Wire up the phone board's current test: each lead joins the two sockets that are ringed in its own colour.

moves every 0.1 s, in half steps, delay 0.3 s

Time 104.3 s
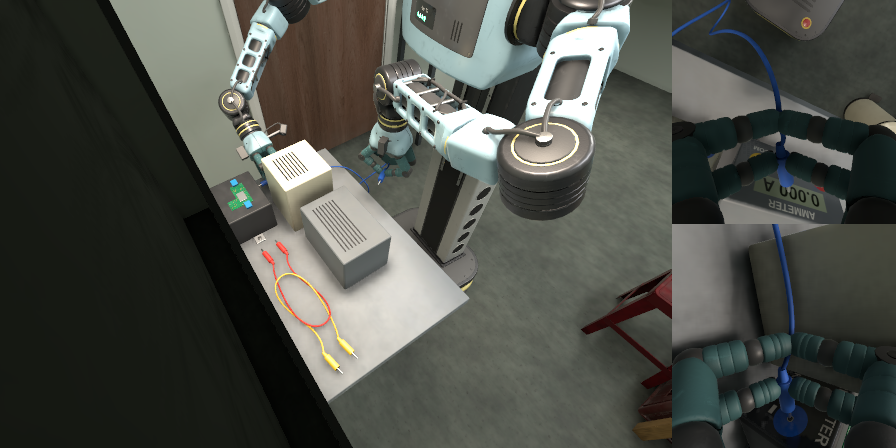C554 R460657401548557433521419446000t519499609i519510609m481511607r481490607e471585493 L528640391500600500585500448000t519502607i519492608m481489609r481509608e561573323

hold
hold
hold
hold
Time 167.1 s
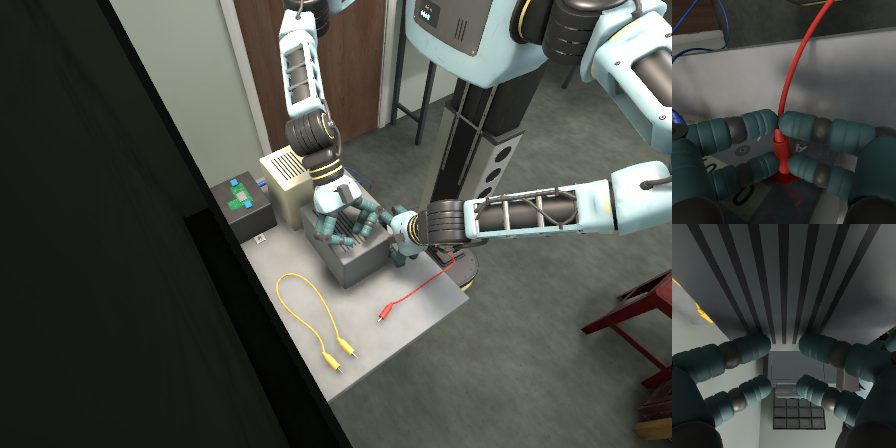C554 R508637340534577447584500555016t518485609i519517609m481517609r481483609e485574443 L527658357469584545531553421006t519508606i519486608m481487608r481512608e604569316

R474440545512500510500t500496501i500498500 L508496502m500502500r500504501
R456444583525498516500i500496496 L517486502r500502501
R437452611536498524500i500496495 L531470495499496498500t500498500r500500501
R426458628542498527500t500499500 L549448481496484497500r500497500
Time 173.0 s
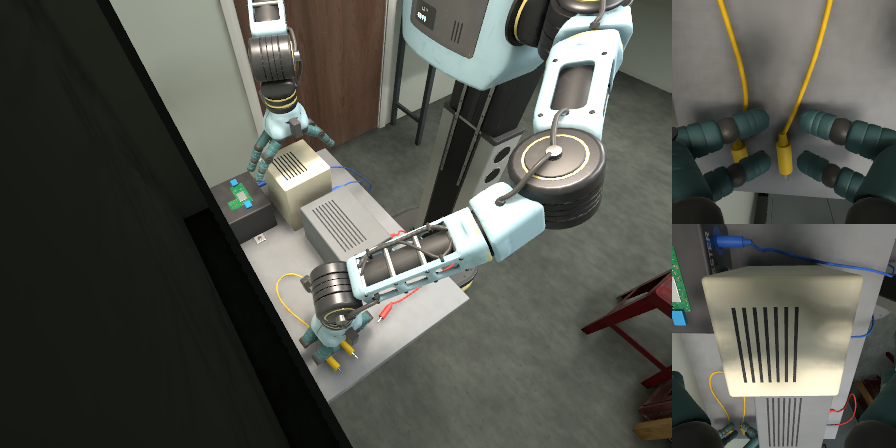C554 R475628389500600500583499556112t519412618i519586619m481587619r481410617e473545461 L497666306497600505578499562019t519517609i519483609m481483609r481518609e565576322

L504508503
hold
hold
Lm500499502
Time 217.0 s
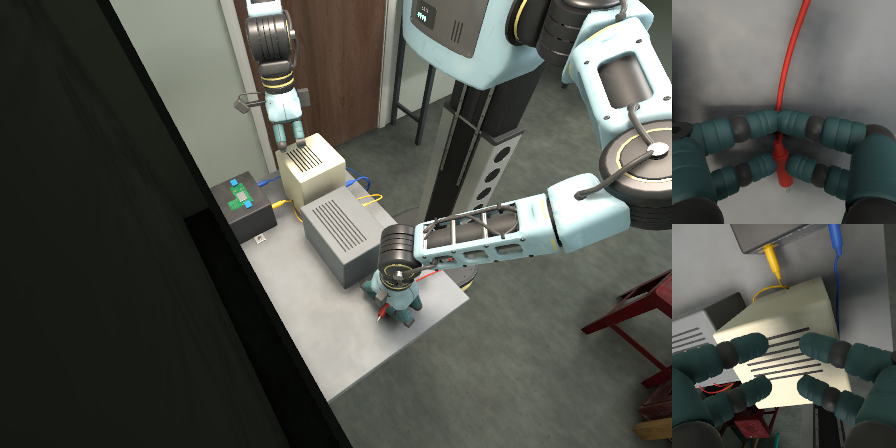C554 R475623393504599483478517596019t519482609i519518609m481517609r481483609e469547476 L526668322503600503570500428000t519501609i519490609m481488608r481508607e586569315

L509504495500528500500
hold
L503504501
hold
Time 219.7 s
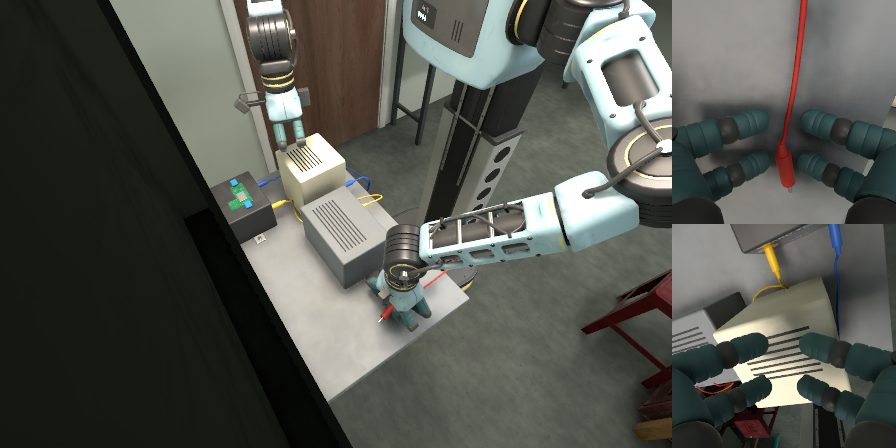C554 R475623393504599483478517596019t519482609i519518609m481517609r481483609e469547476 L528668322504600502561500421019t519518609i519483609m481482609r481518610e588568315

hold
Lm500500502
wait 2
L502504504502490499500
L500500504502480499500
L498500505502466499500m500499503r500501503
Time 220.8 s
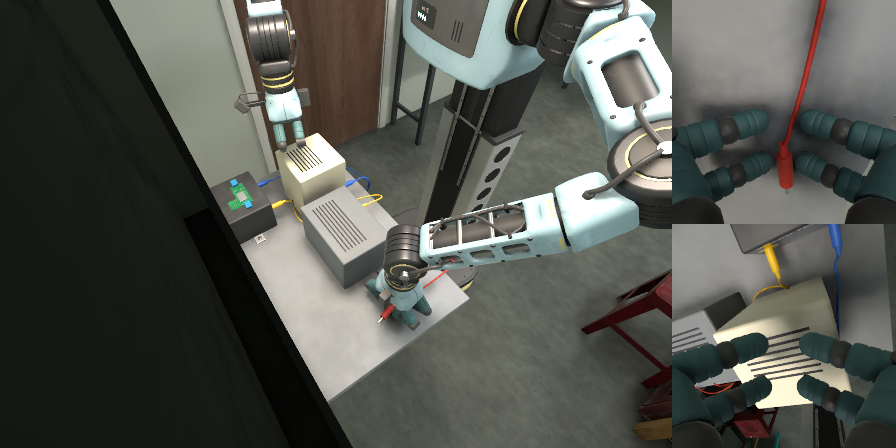C554 R475623393504599483478517596019t519482609i519518609m481517609r481483609e469547476 L528668322503600503569500428019t519518609i519483609m481484609r481516609e588568315

Lr500503502
L504510503502498499500
hold
Lm500497503r500503503
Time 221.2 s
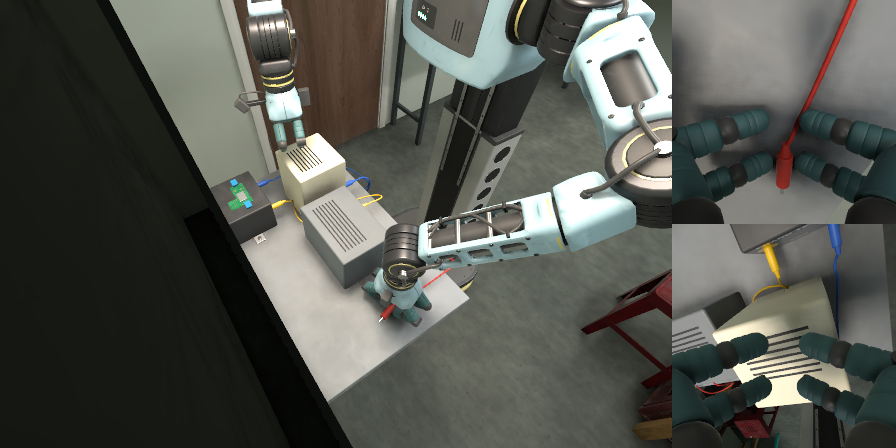C554 R475623394504599483478517596019t519482609i519518609m481517609r481483609e469547476 L527668323503600503577500436019t519518609i519483609m481484609r481516609e588569315

Lm500496503r500504503
Lt500495500i500505500m500503502r500497502
Lm500504501r500496501
Lt500495500i500505500
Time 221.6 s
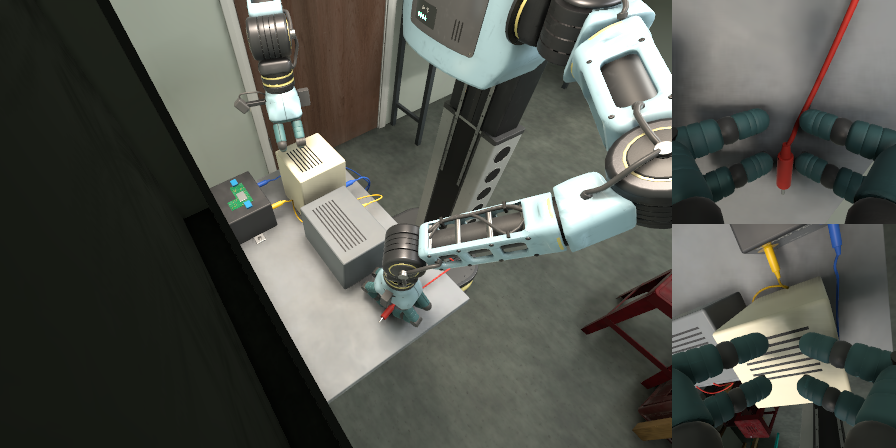C554 R475623393504599483478517596019t519482609i519518609m481517609r481483609e469547476 L527668323502600503577500437019t519518609i519483609m481484608r481516608e588569315

Lt500495500i500505500m500504501r500496501
L503506501t500495500i500505500m500499501r500501501
Lt500495500i500505500
Lt500495500i500505500
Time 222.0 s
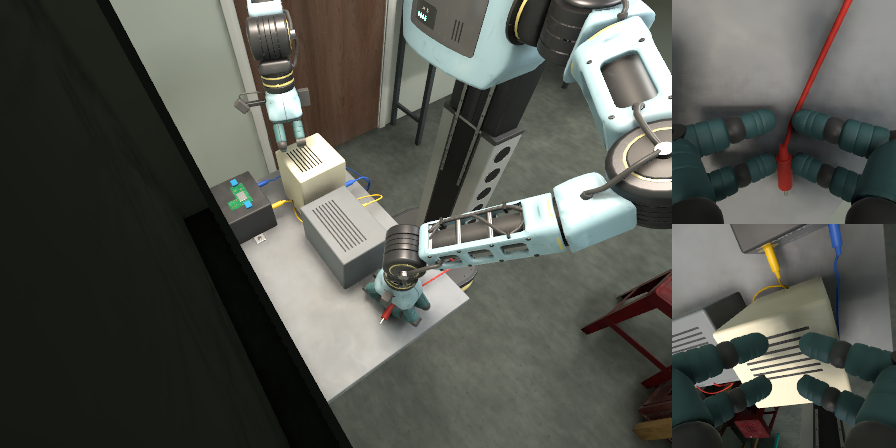C554 R475623393504599483478517596019t519482609i519518609m481517609r481483609e469547476 L527669323503600503577500437009t519512609i519488609m481488608r481513608e588569315

Lt500495500i500505500
Lt500495500i500505500r500502502
Lt500495500i500505500
Lt500495500
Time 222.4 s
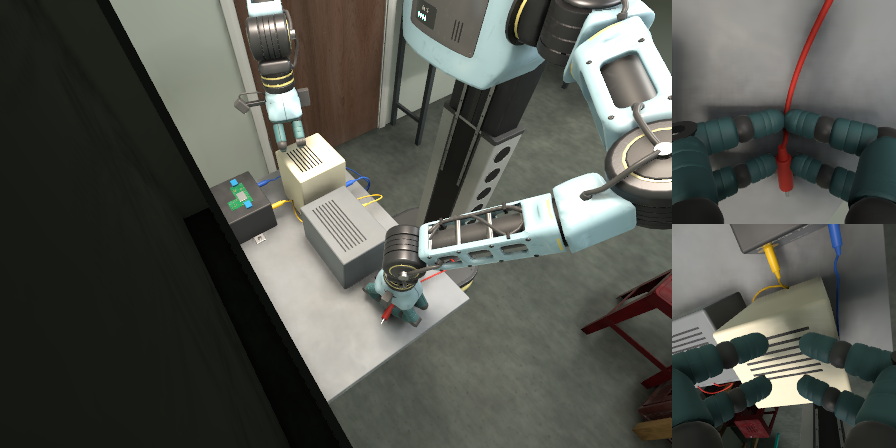C554 R475623393504599483478517596019t519482609i519518609m481517609r481483609e469547476 L527669323503600504577500437000t519507609i519493609m481487607r481512607e588569315

Li500506499
Lt500495499m500499501
hold
Lt500495496i500507495m500505498r500495498
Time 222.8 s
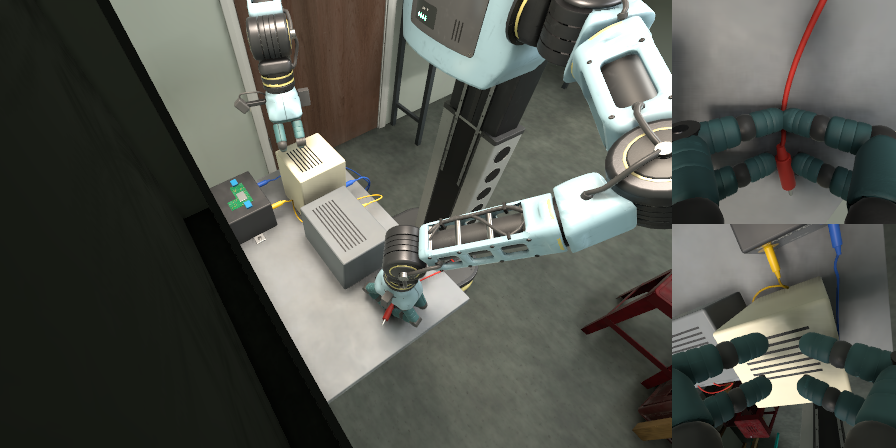C554 R475623393504599483478517596019t519482609i519518609m481517609r481483609e469547476 L527668322503600504577500437000t519505610i519493610m481487608r481513608e588569315

Lt500489489i500516485m500515489r500485489
Lt500484483i500522475m500521480r500479480
Lt500483482i500524472m500521478r500479478
Li500523473m500520480r500480480
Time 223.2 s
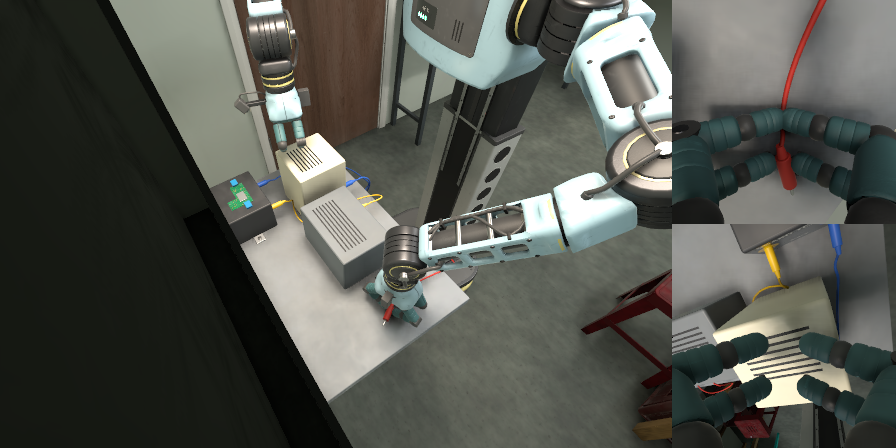C554 R475623393504599483478517596019t519482609i519518609m481517609r481483609e469547476 L527668322503600504577500437000t519504610i519493610m481488608r481512608e588569315

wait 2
Lt500484485i500508502m500519485r500480485
Li500512489
hold
Lm500520484
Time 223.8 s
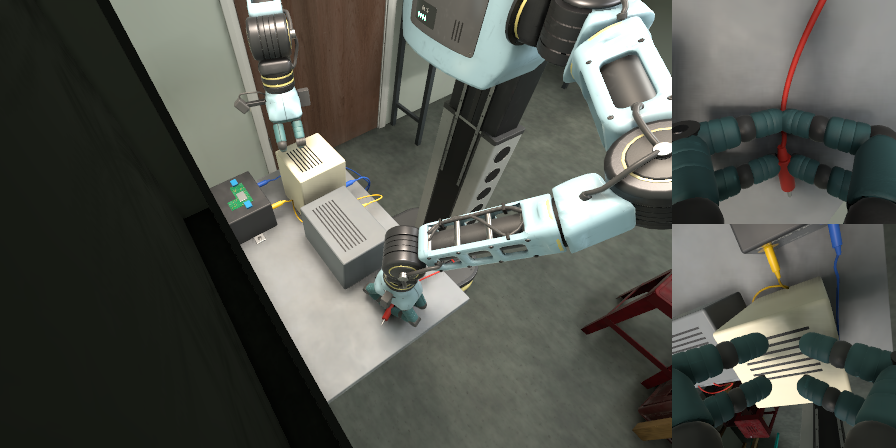C554 R475623393504599483478517596019t519482609i519518609m481517609r481483609e469547476 L527669323503600504577500437000t519504609i519494609m481490606r481510606e588569315

Li500512490
hold
Li500512491
hold
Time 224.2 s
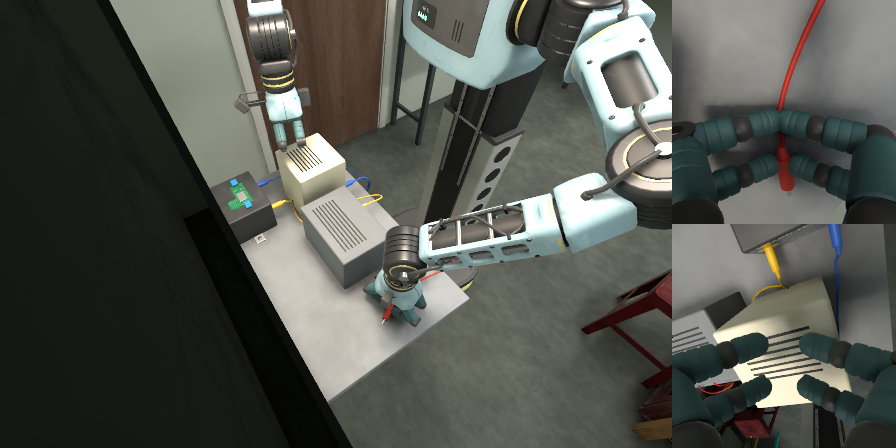C554 R475623393504599483478517596019t519482609i519518609m481517609r481483609e469547476 L527669322503600504577500437000t519502609i519491609m481490607r481510608e588569315

hold
L502494504
L505478504
L521448509502506499500
L542420516500512500500
L571406530499520498500
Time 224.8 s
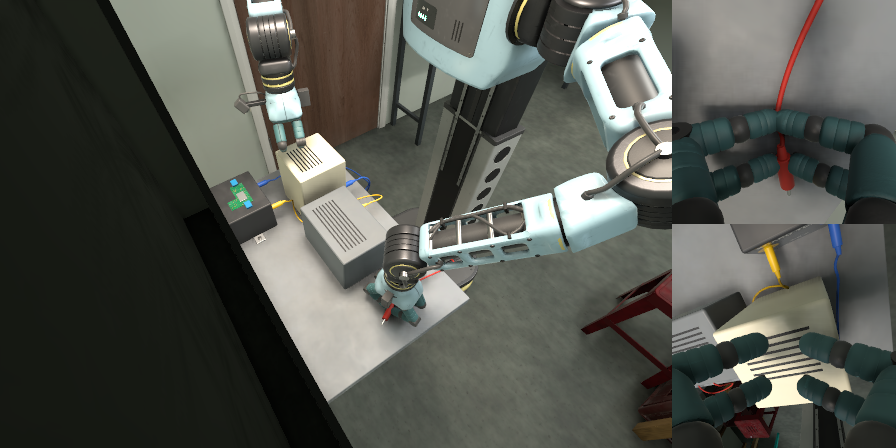C554 R475623393504599483478517596019t519482609i519518609m481517609r481483609e469547476 L527668322503600504577500437000t519501608i519490609m481490608r481510608e588569315

L593408546500524496500
L607424565498526492500
L607444581499526489500
L578464603496524488500
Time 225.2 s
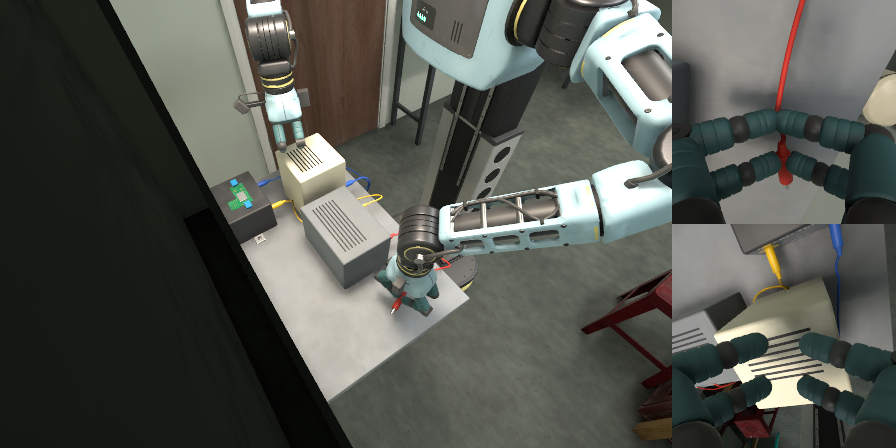C554 R475623393504599484478517596019t519482609i519518609m481517609r481483609e469547476 L534657325503600503573500432000t519500608i519490609m481490608r481509609e597565315

L537476621496520488500e477500494
L489484633494516489500e405498479
L455490635494512492500
L434494635494510494500
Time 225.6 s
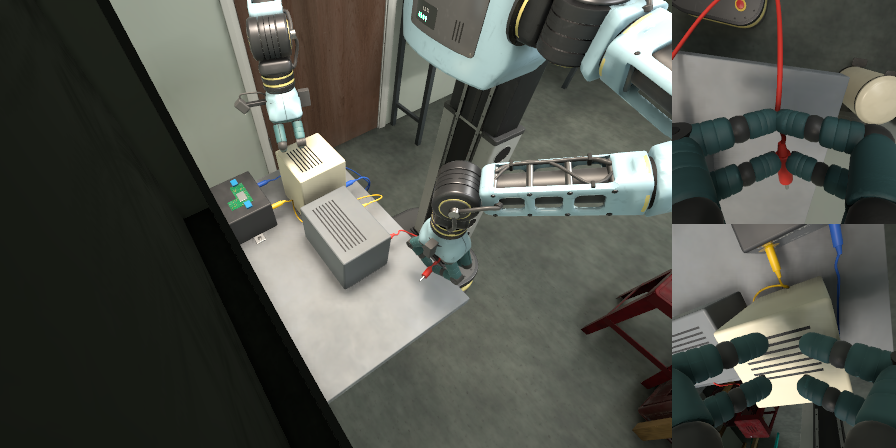C554 R475623393504599484478517596019t519482609i519518609m481517609r481483609e469547476 L549649337508600501563496422000t519500608i519490609m481490608r481509609e612564318

L427496634495508496500
L426496637495508496500e309516525
L427496639496508497500e313516545
L430498644495508498500e319520565
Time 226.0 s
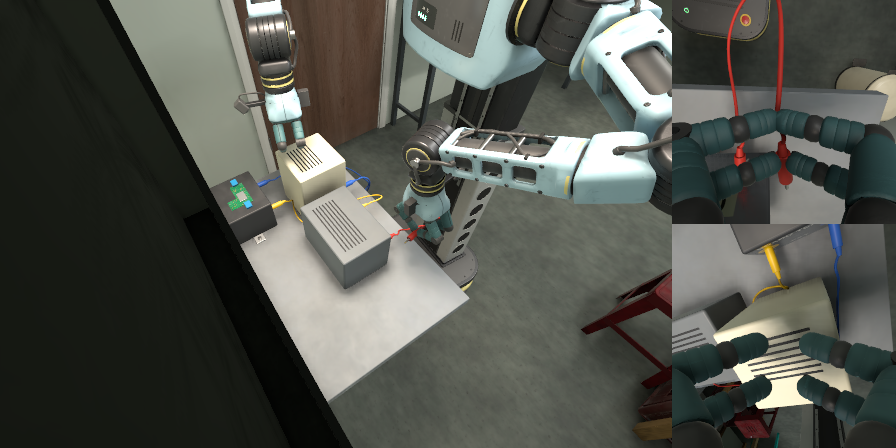C554 R475623393504599484478517596019t519482609i519518609m481517609r481483609e469547476 L542647357512599497557490418000t519500608i519490609m481490608r481509609e595564315

R502500504 L434502644496508500500e335524582
R502508504 L438502647494508501500
R502520504 L440504646494508501500
R501532502 L442506642492508502500
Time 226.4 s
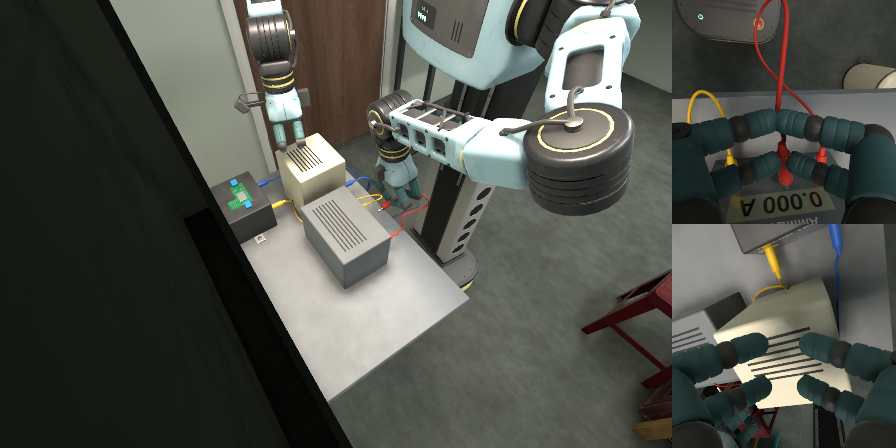C554 R475623393504599484478517596019t519482609i519518609m481517609r481483609e469547476 L531647377514599493553486416000t519500608i519490609m481490608r481509609e566566320

R503538501 L440510634492508502500
R503536501 L442516624492506502500
R503530501 L441524614491506505500
R503524501 L445536595490506503500e446524615
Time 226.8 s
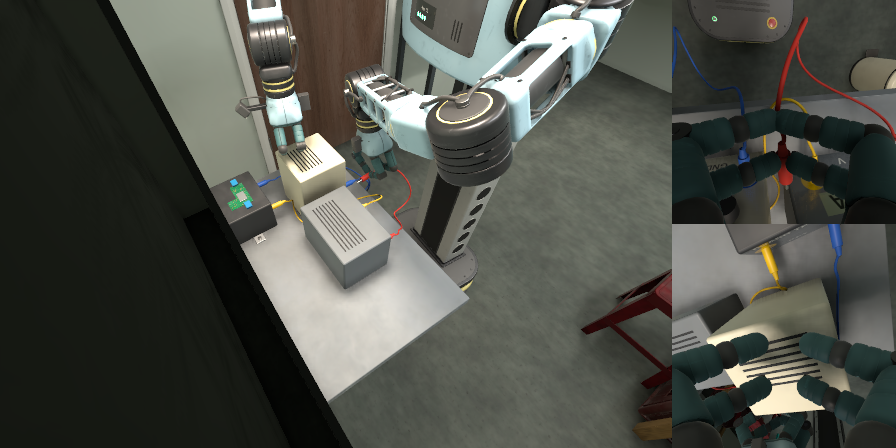C554 R475626394504599484478517596019t519482609i519518609m481517609r481483609e469548476 L522648399514598487549482415000t519500608i519490609m481490608r481509609e543571336

R503520501 L449546575490506503500
R503518501 L459548547491504500500
R502518499 L470544525494502501500
Ri500503503m500503503 L482532509
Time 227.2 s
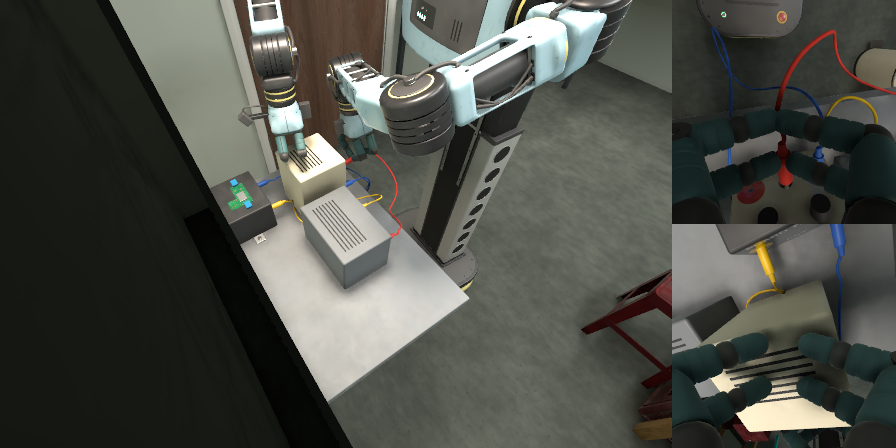C554 R475630394504599483478517596018t519482609i519517608m481517608r481483609e468550475 L512652415513597481546477414000t519500608i519490609m481490608r481509609e531575355

Ri500504505m500504505
R498514496i500505506m500505506
Ri500506506 L496502497
Ri500507507m500506507
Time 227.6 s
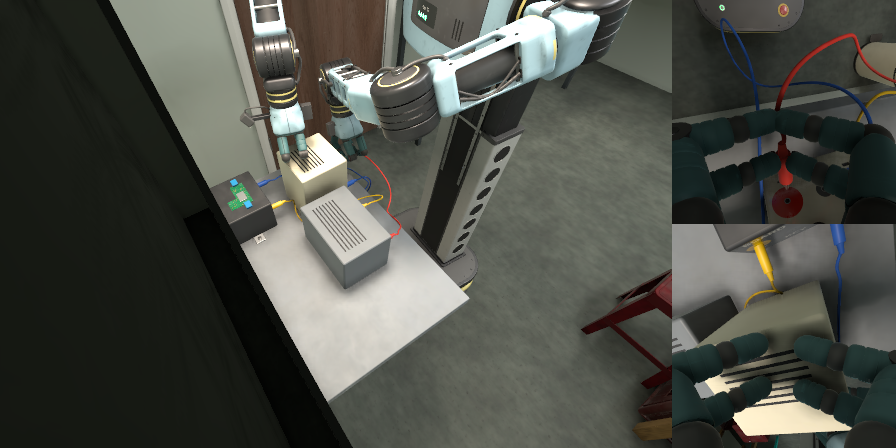C554 R475631394504599483478517596015t519482609i519514605m481514605r481483609e468551474 L508658420513596477545474415000t519500608i519490609m481490608r481509609e527579365

Rt500501500i500508508m500507508
Rm500508508
Ri500509509m500508509
Ri500510509m500509509 L498500496
Ri500511509m500510509 L497500495
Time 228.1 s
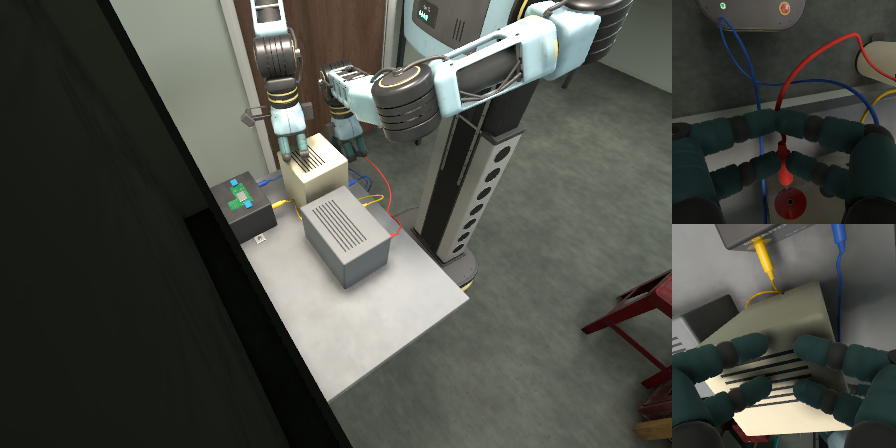C554 R476631394504599484478517596015t519483609i519514606m481514606r481483609e468551474 L508659420513597477545474415000t519500608i519490609m481490608r481509609e527579366

Rt500499500
Ri500512509m500510509
Rm500511509 L496502497
Ri500513509
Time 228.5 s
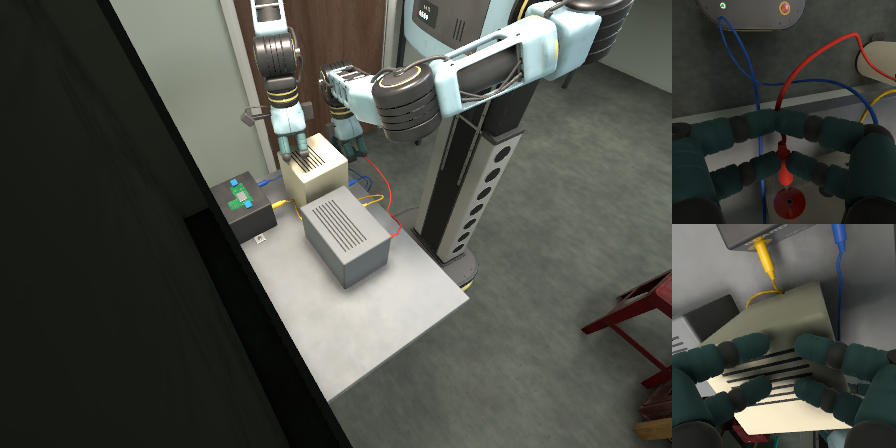C554 R476631394504599484478517596015t519483609i519515607m481515607r481483609e468551474 L508659419512597477545474415000t519500608i519490609m481491608r481509609e528579366

Rm500512509
Ri500514509
Rm500512509
Ri500514509m500513509
Ri500515509
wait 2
Rm500513509 L497500499
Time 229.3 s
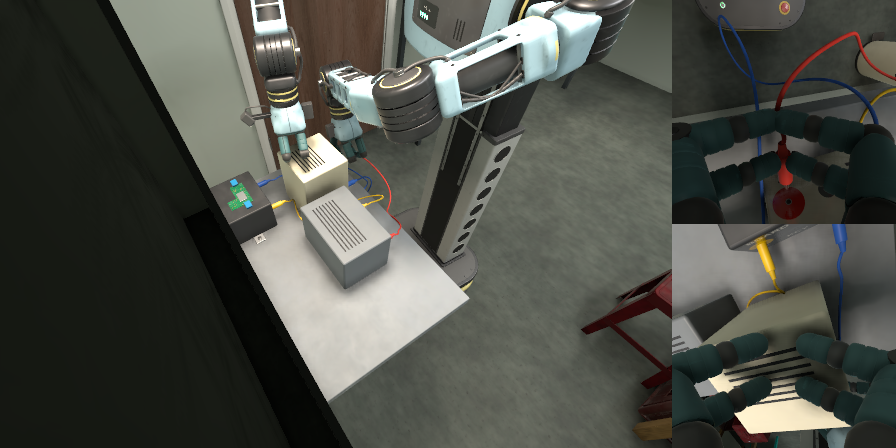C554 R476630393504599484478517596017t519482609i519516609m481516609r481483609e468551474 L507659419512597477545474415000t519500608i519490609m481491608r481509609e528579366

Ri500515509
hold
Ri500516508
Rm500514509
hold
Ri500516508
hold
Ri500516508
hold
hold
hold
hold
hold
hold
hold
hold
Ri500517508
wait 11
Rm500512509
hold
hold
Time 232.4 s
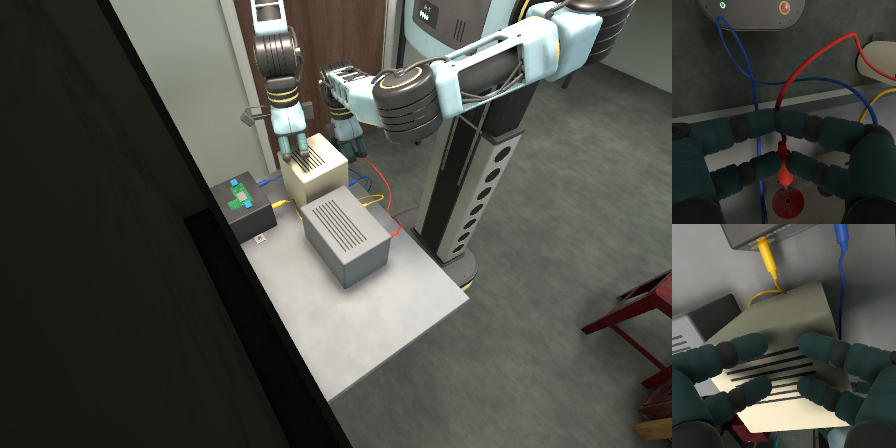C554 R476630393504599484478516596019t519482609i519517609m481518609r481483609e468550474 L507659419512597477545474415000t519500608i519489609m481491608r481509609e528579365

hold
hold
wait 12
L493500499500498500500
L488498499500496500500
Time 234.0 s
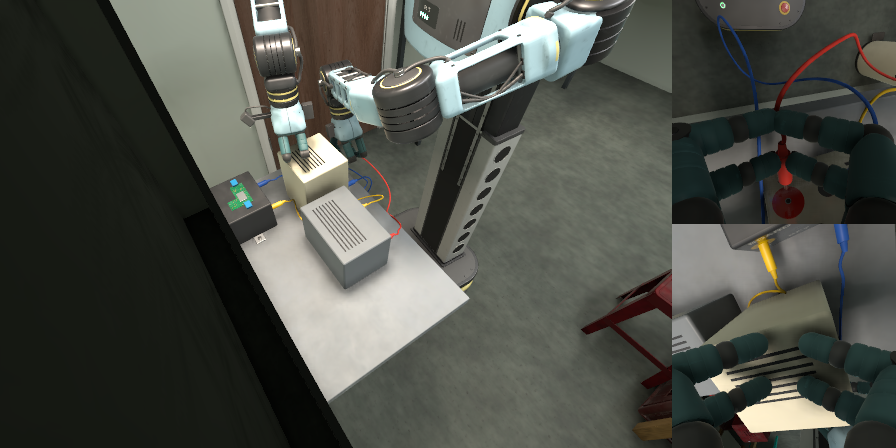C554 R476630393504599484478516596019t519482609i519517609m481518609r481483609e468550474 L507659419512597477545474415000t519500608i519489609m481490608r481509609e528579366

L483496498498494501500
L482496496498494501500
L481498494
Rm500511509 L483500493500496500500
L483500493
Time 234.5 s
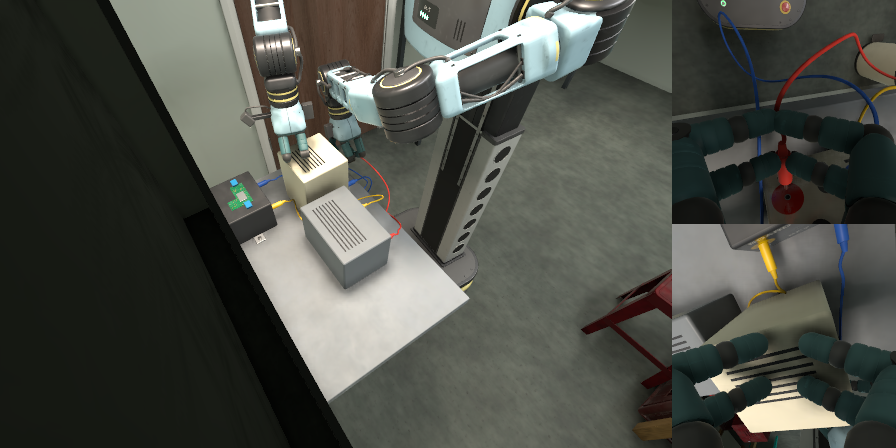C554 R476630393504599484478516596019t519482609i519517609m481518609r481483609e468550474 L506658419513597477547474416000t519500608i519489609m481490608r481509609e527579366

L485502492
L486502494
L487502493
hold
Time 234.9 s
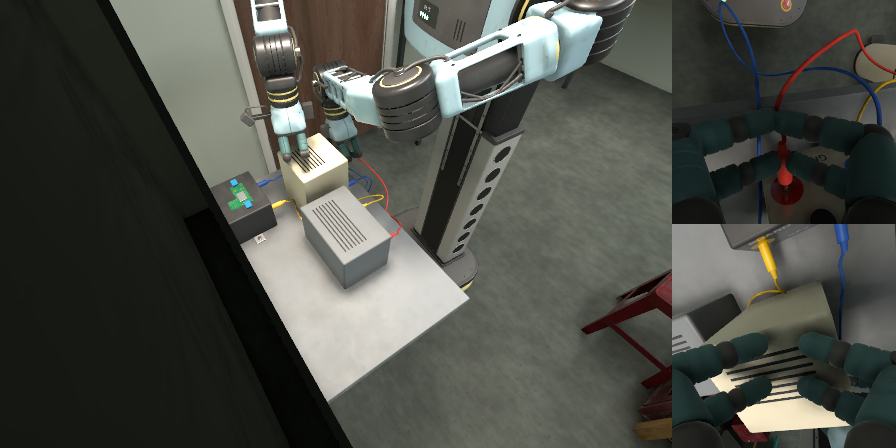C554 R476630393504599484478516596019t519482609i519517609m481517609r481483609e468550474 L504658418513597477549474417000t519500608i519489609m481490608r481509609e527579366

hold
hold
hold
L492502498
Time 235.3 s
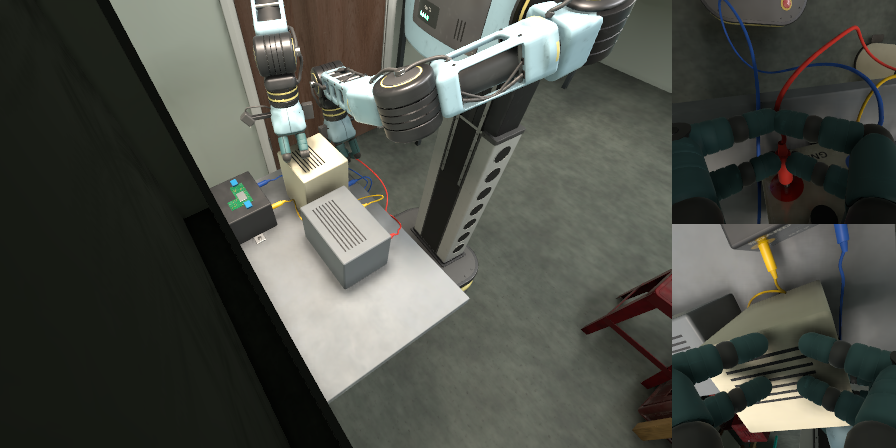C554 R476630393504599484478516596019t519482609i519517609m481517609r481483609e468551474 L503658417513597478549474417000t519500608i519489609m481490608r481509609e527579366

L491502496
L487502493
L484502491
L478502489
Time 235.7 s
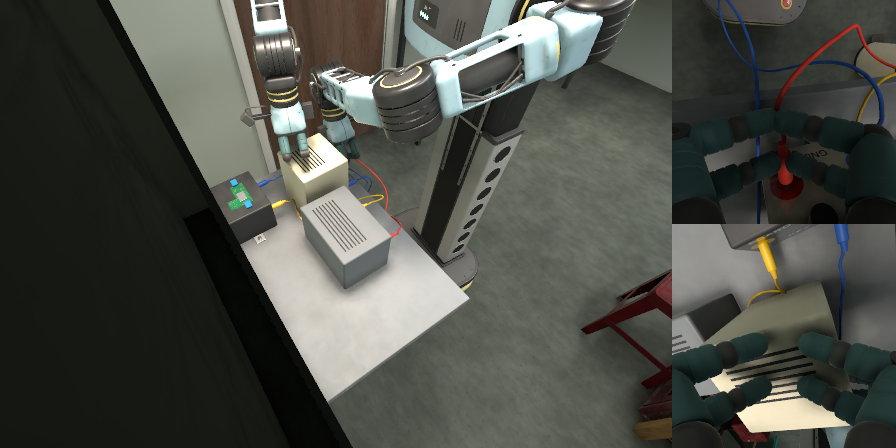C554 R476630393504599484478516596019t519482609i519517609m481517609r481483609e468551474 L503658417513597477549474417000t519500608i519489609m481490608r481509609e527579365

L476502485
L476502485
Rm500512508 L477502487
hold
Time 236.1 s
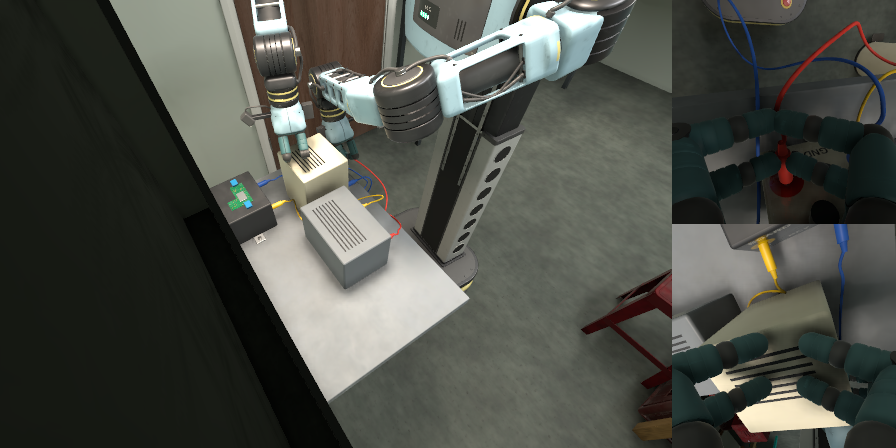C554 R476630393504599484478517596019t519482609i519517609m481517609r481483609e468551474 L502658416513597478549474417000t519500608i519489609m481491608r481509609e527579365

L481502490500500500500
hold
hold
hold
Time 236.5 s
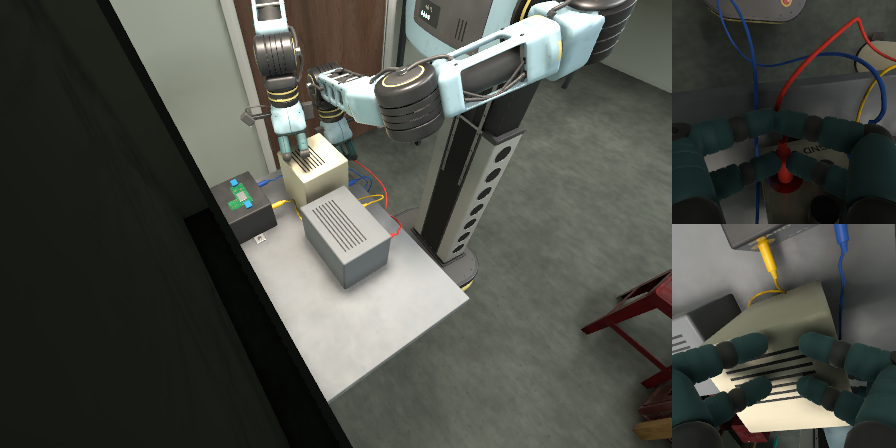C554 R476630393504599484478517596019t519482609i519517609m481517609r481483609e468551474 L501658416513597478549474417000t519500608i519489609m481491608r481509609e528579365

R493514504 L488502495t500510500i500493500m500493501r500507500
R493506504 L496502500t500522501i500492500m500490501r500510500
R493494504 L499502503t500523501i500492500m500488501r500511500
R492482506m500511507 Lt500511501i500496500m500493500r500509500
R492462515498502501500i500513505m500510505 L506500506t500500501i500499500m500499500r500502500
R490442528500504500500i500508503m500507502 L508498507i500501500r500498500
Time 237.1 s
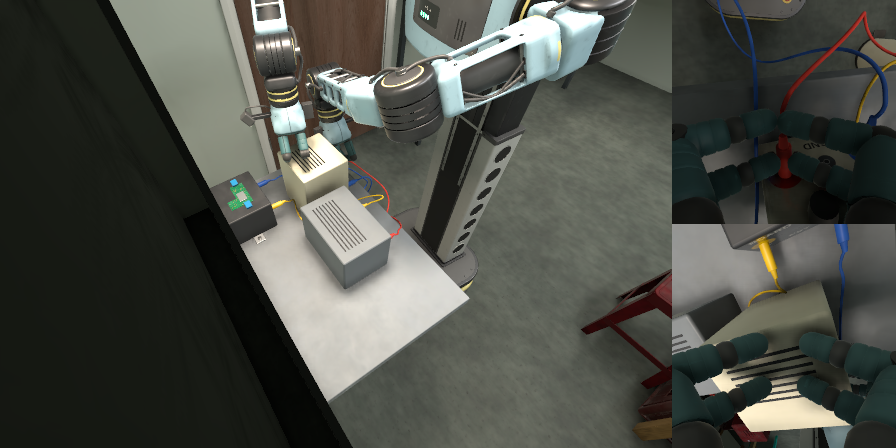C554 R476630393504599484478516596020t519482609i519518610m481518610r481483609e468550474 L500658415512597477549475417006t519508607i519486609m481488608r481513608e528578365

R478424553503510501500i500498499m500497497 L512492510
R466418580507516501500i500488495m500491494 L517480516t500499500r500497500
R455418601510520502500i500487494m500491494 L528454526503500501500
R449422611512522501500m500494496e511462596 L538424532505498502500e495466487
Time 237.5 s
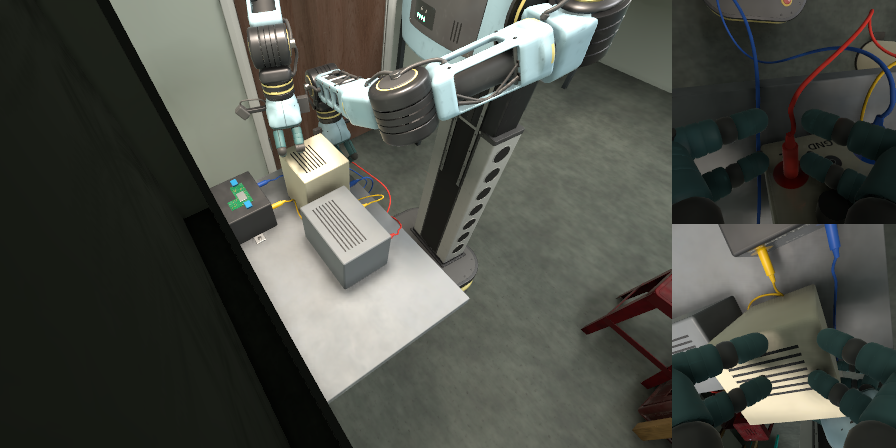C554 R474626395504599484479517596033t519482609i519531616m481527616r481483609e468548477 L500658416513597478549474417020t519518609i519482609m481482609r481520609e527579365

R455432601512520501500i500495497 L551400523514498504500e502452461
R464444581510516502500 L564388504519496506500e515452431
R480464552507510501500 L576392477523494508500r500501500e533454401
L585402455524494507500
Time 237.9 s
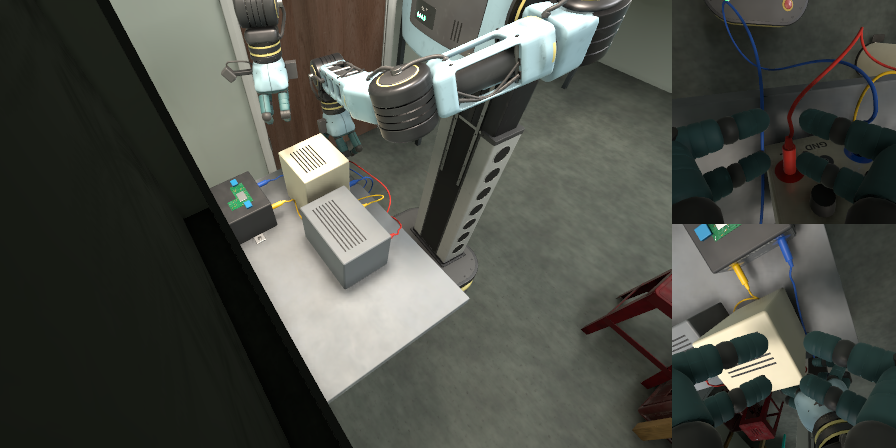C554 R468613408502599487488513598021t519482609i519520611m481519610r481483609e469542490 L503653419512597479549475416019t519517609i519483609m481482609r481517609e527577364

L578422447520494507500
L565440452516494505500
L542464468511496503500
L524482485
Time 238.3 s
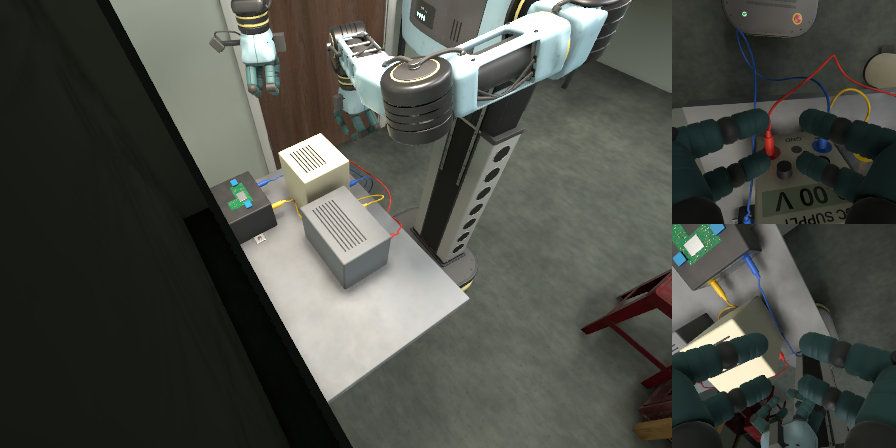C554 R463606419501600490495510599019t519482609i519518609m481518610r481483609e471539499 L513636418508599490552487416019t519517609i519483609m481482609r481517609e531569352

R501500502
L504498500
hold
hold
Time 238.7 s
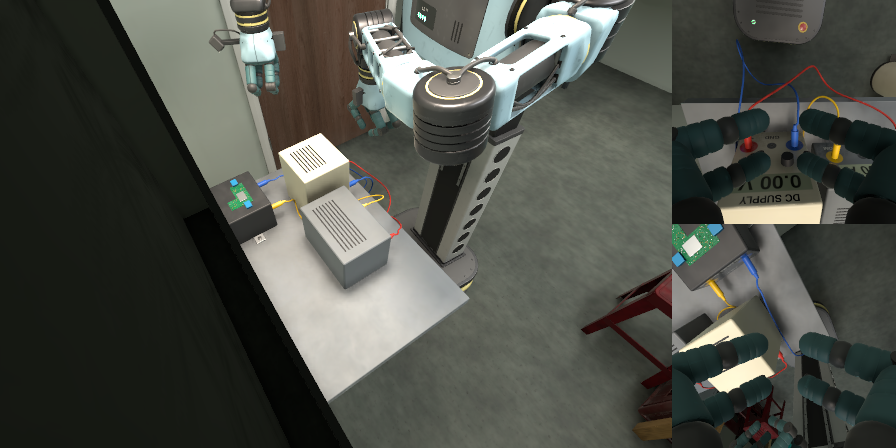C554 R463606419501600491495509599019t519482609i519518609m481518610r481483609e471539499 L521629412505600498554495416019t519517609i519483609m481482609r481518609e538566341

hold
hold
L504500500
R504500498 L505500502
hold
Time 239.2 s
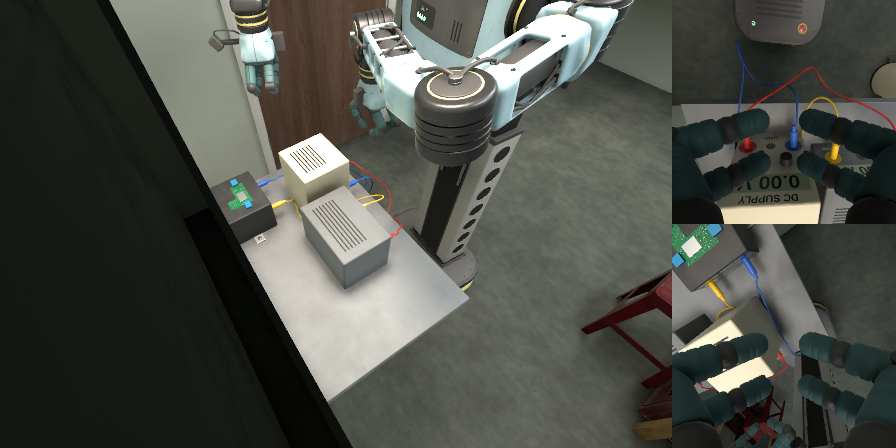C554 R462606419501600491495509599019t519482609i519518609m481518610r481483609e471539499 L521628412506600498554495416019t519517609i519483609m481482609r481518609e538566340

hold
R504498498
hold
hold
hold
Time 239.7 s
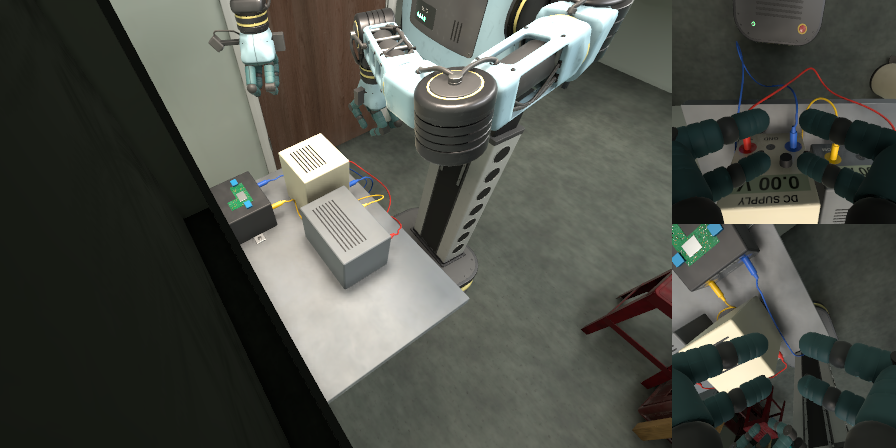C554 R462606419501600491495509599019t519482609i519518609m481518610r481483609e471539499 L522628413506600498554495416019t519517609i519483609m481482609r481518609e538566340

hold
hold
hold
hold
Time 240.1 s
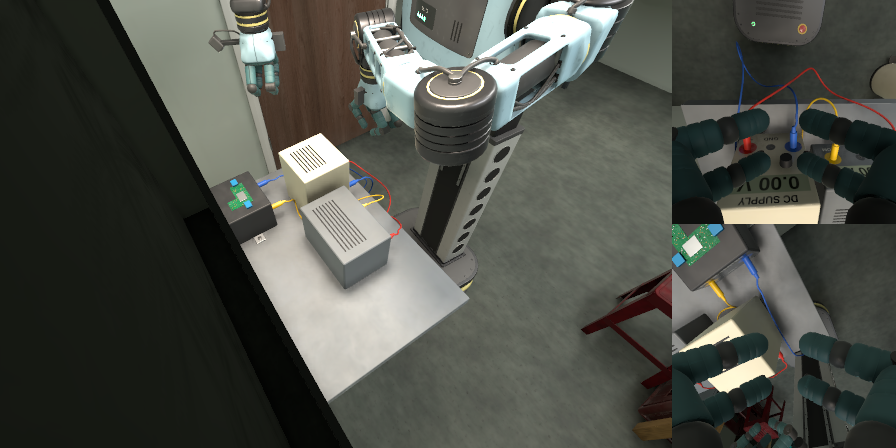C554 R462606418501600491495509599019t519482609i519518609m481518610r481483609e471539499 L522628413506600498554495416019t519517609i519483609m481482609r481518609e538566340

hold
hold
hold
hold
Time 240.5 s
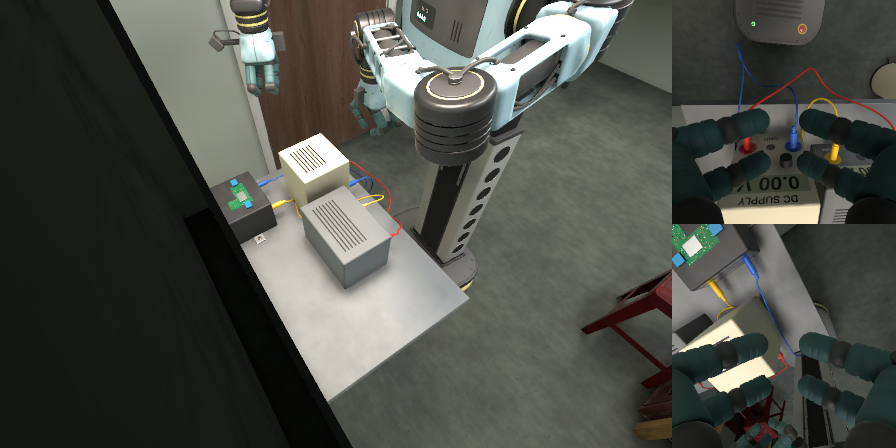C554 R462606418501600491495509599019t519482609i519518609m481518610r481483609e471539499 L522628413506600498554495416019t519517609i519483609m481482609r481518609e538566340

done
